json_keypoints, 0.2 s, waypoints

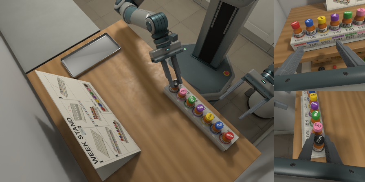R 588 80 100, 29 67 -68, 91 -41 0, 29. L 519 320 65, 87 -24 -44, -27 -96 0, 96. Base. Camera 981 245 835, -31 -33 -89, -65 76 -5
{"right": {"points": [553.2, -0.5, 182.0, 566.2, 89.4, 99.9, 610.5, 69.7, 99.7]}, "left": {"points": [415.5, 348.8, 117.8, 504.1, 264.4, 64.9, 534.9, 376.4, 65.3]}, "base": [0.0, 0.0, 0.000]}

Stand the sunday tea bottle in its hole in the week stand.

{"right": {"points": [553.1, -0.5, 178.4, 574.0, 86.0, 96.3, 602.8, 73.2, 96.1]}, "left": {"points": [415.4, 348.7, 117.8, 504.1, 264.4, 64.8, 534.9, 376.4, 65.4]}, "base": [-0.1, 0.0, 0.000]}
